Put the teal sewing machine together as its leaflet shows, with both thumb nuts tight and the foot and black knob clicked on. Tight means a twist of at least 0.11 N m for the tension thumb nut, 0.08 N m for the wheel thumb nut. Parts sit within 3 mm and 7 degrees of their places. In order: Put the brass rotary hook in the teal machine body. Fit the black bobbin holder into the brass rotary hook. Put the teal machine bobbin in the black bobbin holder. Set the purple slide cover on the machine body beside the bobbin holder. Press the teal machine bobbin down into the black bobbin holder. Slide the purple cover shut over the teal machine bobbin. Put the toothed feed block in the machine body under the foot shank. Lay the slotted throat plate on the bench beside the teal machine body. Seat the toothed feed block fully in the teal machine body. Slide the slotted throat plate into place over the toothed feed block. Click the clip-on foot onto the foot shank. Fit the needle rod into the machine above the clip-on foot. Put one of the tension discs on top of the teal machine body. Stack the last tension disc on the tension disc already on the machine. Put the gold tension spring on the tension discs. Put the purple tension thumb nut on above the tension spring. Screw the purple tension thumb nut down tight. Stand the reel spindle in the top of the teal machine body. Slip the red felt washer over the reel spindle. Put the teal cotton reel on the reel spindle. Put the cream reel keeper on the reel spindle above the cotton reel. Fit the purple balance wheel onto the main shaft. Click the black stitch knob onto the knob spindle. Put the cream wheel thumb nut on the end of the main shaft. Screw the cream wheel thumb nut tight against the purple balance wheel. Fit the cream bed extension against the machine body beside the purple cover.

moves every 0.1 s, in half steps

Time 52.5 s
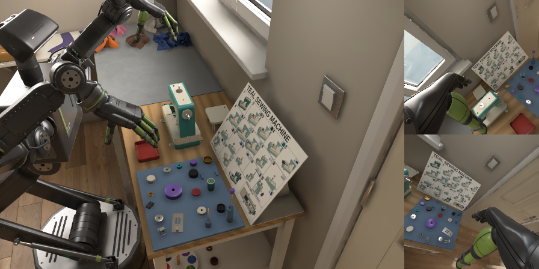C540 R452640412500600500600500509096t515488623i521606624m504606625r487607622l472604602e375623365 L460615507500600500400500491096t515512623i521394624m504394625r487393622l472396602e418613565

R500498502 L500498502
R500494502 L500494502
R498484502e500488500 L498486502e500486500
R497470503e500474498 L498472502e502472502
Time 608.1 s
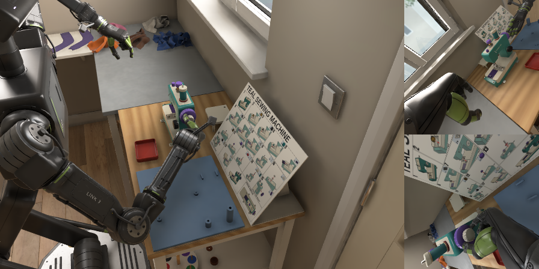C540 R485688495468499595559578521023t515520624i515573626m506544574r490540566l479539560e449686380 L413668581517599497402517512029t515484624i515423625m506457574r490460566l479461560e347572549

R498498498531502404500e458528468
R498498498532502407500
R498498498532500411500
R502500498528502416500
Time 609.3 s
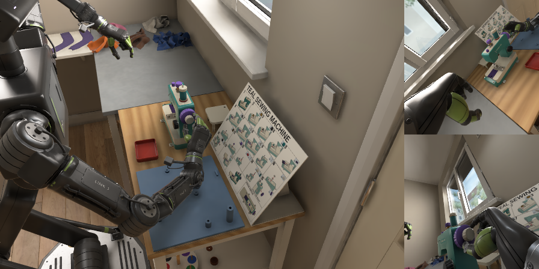C540 R484689495468499595561423520023t515520624i515573626m506544574r490540566l479539560e455682384 L413668581517599497402517512029t515484624i515423625m506457574r490460566l479461560e347572549

R498496498502500500500
Rt500504501i500495500
R500498498500500500500
Rt500504500i500494500
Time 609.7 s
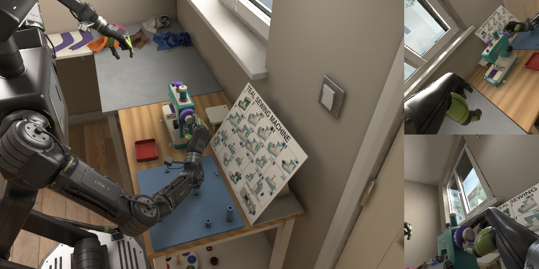C540 R484688495468499595561423520018t515523625i515569626m506544574r490540566l479539560e455682385 L413668581517599498402517512029t515484624i515423625m506457574r490460566l479461560e347572549

Rt500505500i500494500
Rt500505500i500494500
Rt500501500i500498500
Rt500506498i500493498m500500499r500500499l500500499
Rt501511497i502488496m500500497r500500497l500500497
Rt501515496i502484495l501500497
R498498498m500500497r500500497
R498498498497500512500m500500497r500500497l501501497
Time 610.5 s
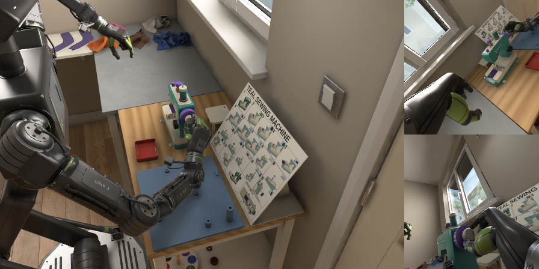C540 R484688495468499595561423520014t515526624i515566625m507544571r490540564l479539557e455682385 L413668581517599497402517512029t515484624i515423625m506457574r490460566l479461560e347572549

R498498498489500534500m500500497
R498496498481500557500m500500497r500500497
R500496498476502573500m500500497r500500497l500500498
R500498498474502580500
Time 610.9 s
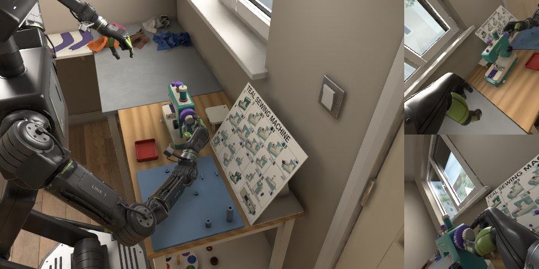C540 R484688495469499595585455527014t514525624i515565625m507544567r490540560l479540554e453682376 L413668581517599498402517512029t515484624i515423625m506457574r490460566l479461560e347572549

R500498498474500584500t502515496m500500497r500501497l500500498
R500498500474498582500
R498498500475498578500
R498498498475500578500m500501498r500501498l500501499e447548529
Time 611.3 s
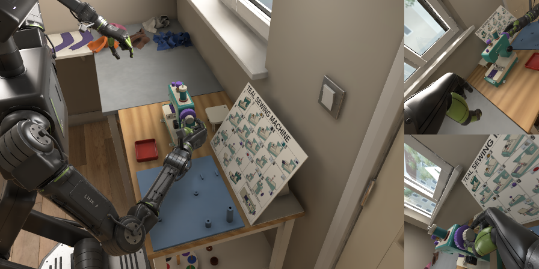C540 R485688495469498595594511531014t514525624i515565625m507544565r490541558l479540552e444689373 L413668581517599498402517512029t515484624i515423625m506457574r490460566l479461560e347572549

R498498498473500580500
R498498498472500582500
R498498498472500582500r499501499l500501499
R500498498472500584500
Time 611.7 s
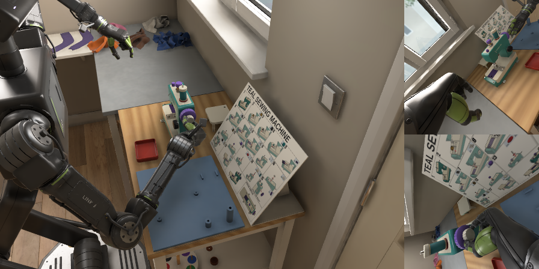C540 R485688495470498595563574521015t514526624i515566625m507545563r490542556l478541551e445690380 L413668581517599497402517512029t515484624i515423625m506457574r490460566l479461560e347572549

R500498498474498584500
R500498498474498584500
R500498498472498584500
R500498498472498584500e542458544
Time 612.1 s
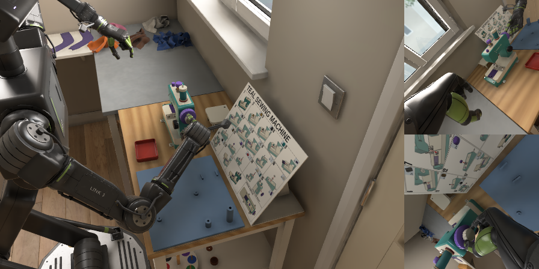C540 R485689496470499595505600503015t514526624i515566625m507545563r490542556l478542551e453683389 L413668581517599498402517512029t515484624i515423625m506457574r490460566l479461560e347572549

R500498498474500584500
R500498498474500584500e532458550
R500498498474500584500t504515497r500501500
R500498498474500580500
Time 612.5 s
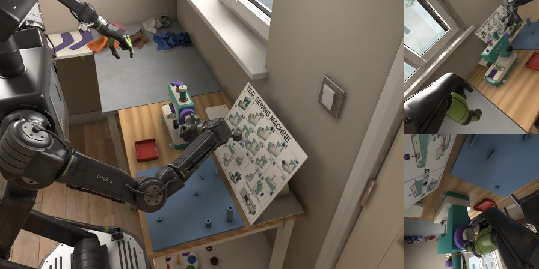C540 R485689496470499595445582484014t514526624i515566625m507545563r490543556l478542551e460675399 L413668581517599498402517512029t515484624i515423625m506457574r490460566l479461560e347572549

R500500498477498571500e519458553
R502500498482500555500
R502500498490502528500
R500500498498500508500
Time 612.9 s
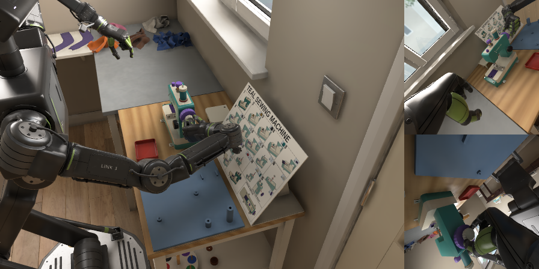C540 R485689496470499595418551474014t515527624i515567625m507545563r490543556l478542551e462669408 L413668581517599498402517512029t515484624i515423625m506457574r490460566l479461560e347572549

R500500498500500500500
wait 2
Rt501509498i502490498
Rt500502500i500498500
Rt500498500i500502500
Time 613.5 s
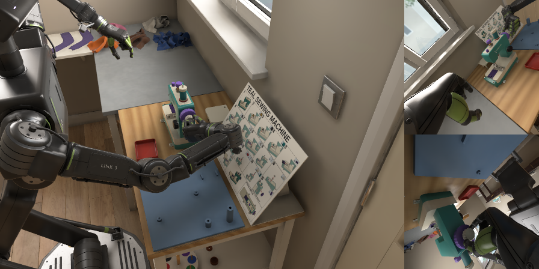C540 R485689496470500595418550474015t515526624i515568626m507545563r490543556l478542551e463668408 L413668581517599498402517512029t515484624i515423625m506457574r490460566l479461560e347572549

R500500498t501496500i500503500
Rt501494500i501506500m500500501r500499501l500500501
Rm500499505r500498504l500499503
Ri500503500m500498507r500499503l501497504
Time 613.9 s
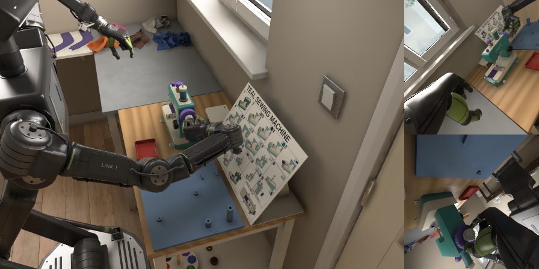C540 R485689496470500595418550474022t516522625i515572626m507545563r490543556l478541551e463668408 L413668581517599497402517512029t515484624i515423625m506457574r490460566l479461560e347572549

Rm500498508r500498506l500499504
Rm499500506r500500504l501499502
Rr500500504l501500502
Rm500501502r500501503l501500502
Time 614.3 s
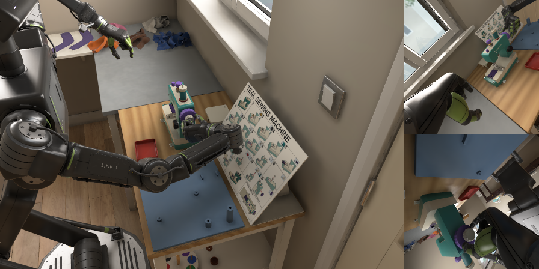C540 R485689496470500595418550474024t516520625i515574626m506543573r490541563l478539556e463668408 L413668581517599498402517512029t515484624i515423625m506457574r490460566l479461560e346572549

Rr500500502
Rm500500501r500500502l500500502
Rl500500502
Rr500499501
R497496497r500499501
hold
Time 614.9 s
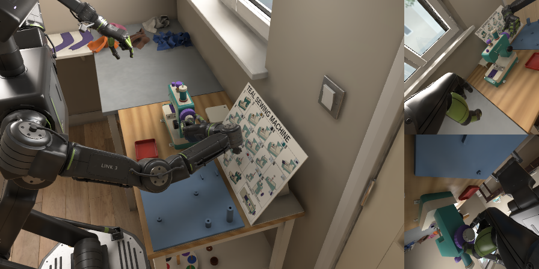C540 R485689496470500595418550474024t516520625i515574626m506543574r490540566l478539559e463669408 L413668581517599498402517512029t515484624i515423625m506457574r490460566l479461560e346572549

hold
R499498496504500491500
R499498496509500477500
R499498496513500458500
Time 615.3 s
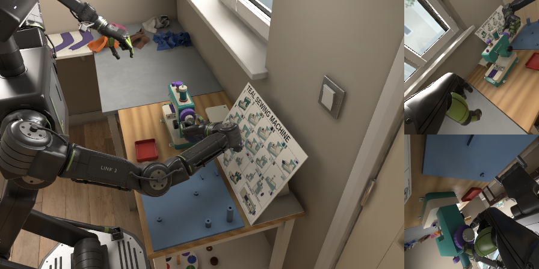C540 R485689495470499595422558476024t516520625i515574626m506543574r490540566l478539559e462670406 L413668581517599497402517512029t515484624i515423625m506457574r490460566l479461560e346572549

R498498498519500443500e496518450
R498498498524500427500
R498498498528500416500
R498498498530500410500
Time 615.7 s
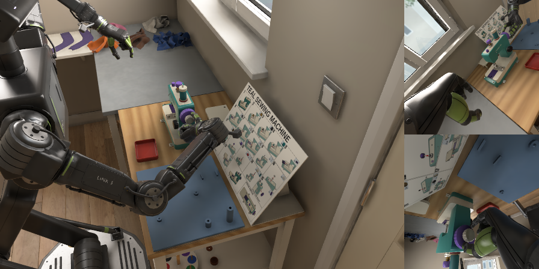C540 R485689495469499595471595492024t516520625i515574626m506543574r490540566l478539559e460675394 L413668581517599497402517512029t515484624i515423625m506457574r490460566l479461560e346572549

R498498498530502408500
R498496498530502410500
R498496498530500410500
R500498498530500410500
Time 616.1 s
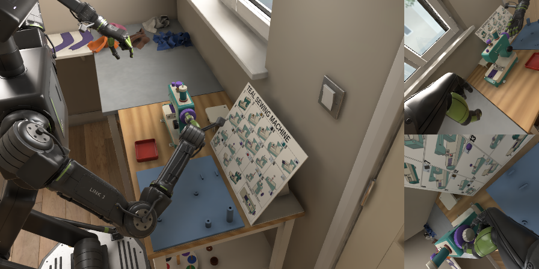C540 R485688495469499595530595511024t516520625i515574626m506543574r490540566l478539559e454682382 L413668581517599497402517512029t515484624i515423625m506457574r490460566l479461560e347572549

R500498498530502410500
R498498498529502412500e460528469
R498498498530502410500
R499498496530502410500
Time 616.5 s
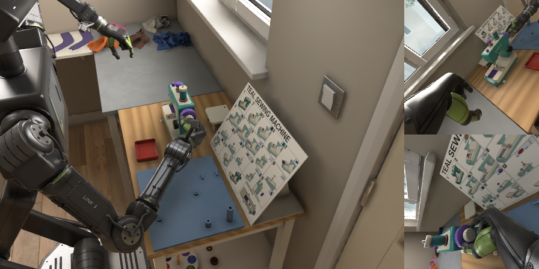C540 R484688495469499595586542529024t516520625i515574626m506543574r490540566l478539559e445688375 L413668581517599497402517512029t515484624i515423625m506457574r490460566l479461560e347572549

R498498498530500410500
R503498497530502410500
R505498495532502411500e541466509
R501500496532500411500
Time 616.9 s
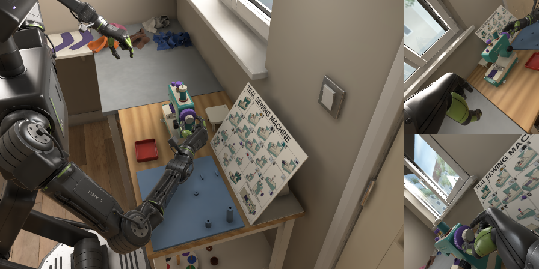C540 R485688495469500595591472530024t516520625i515574626m506543574r490540566l478539559e451683373 L413668581517599498402517512029t515484624i515423625m506457574r490460566l479461560e347572549

R496498499529500412500
R497496497527500422500
R497496497522498435500
R498496498514500464500
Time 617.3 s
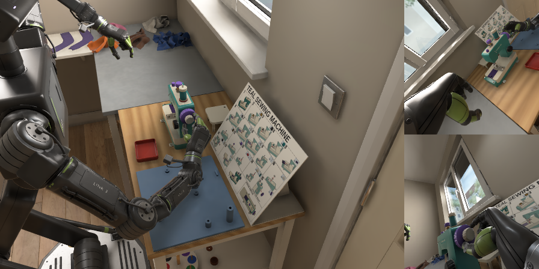C540 R484688495468500595563425521024t516520625i515574626m506543574r490540566l478539559e453683383 L413668581517599497402517512029t515484624i515423625m506457574r490460566l479461560e347572549

R498496498506500489500
hold
Rt499506500i500493500
hold
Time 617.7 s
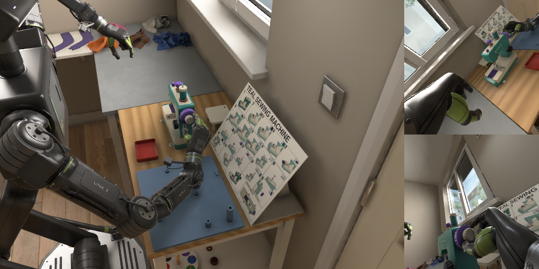C540 R484688495469499595561423519023t515521625i515573626m506543574r490540566l478539559e453683384 L413668581517599498402517512029t515484624i515423625m506457574r490460566l479461560e347572549

Ri500493500
Rt500505500i500495500
Rt500503499i500494499
Rt501508498i501489497m500500498r500500498l501500499
Rt501514496i502485495m500500497r500500497l501500497
Rt501515496i502484495m500500497
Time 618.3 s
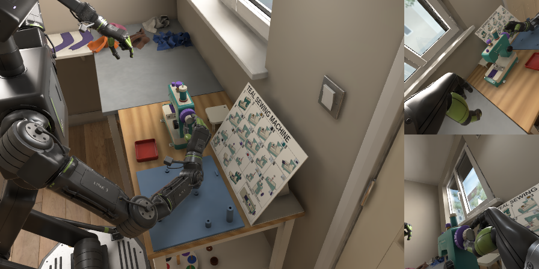C540 R484688495469499595562424519015t515526624i515567625m506543572r490540564l479540557e453683384 L413668581517599498402517512029t515484624i515423625m506457574r490460566l479461560e347572549

R500498498497500503500t501515496m500500497r500500497
R500498498491500525500m500500497r500500497l500500498
R501498496486500548500m500500497l500500498
R501498496479500567500t501513497i502487497m500500497r500500497l500501498
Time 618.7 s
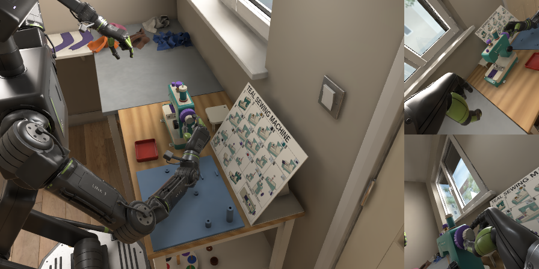C540 R484688495468499595574438524014t515526624i515567625m506544569r490540561l479540555e453683380 L413668581517599497402517512029t515484624i515423625m506457574r490460566l479461560e347572549

R500498498475500578500t501511497i502488497m500500497l501501498
R500498498472500584500t501513497i502487497m500500497r500501497l500501498
R500498498472500584500t501515496i502486496m500500497l500501498
R498498498474500584500t501516496i502486496r500501498
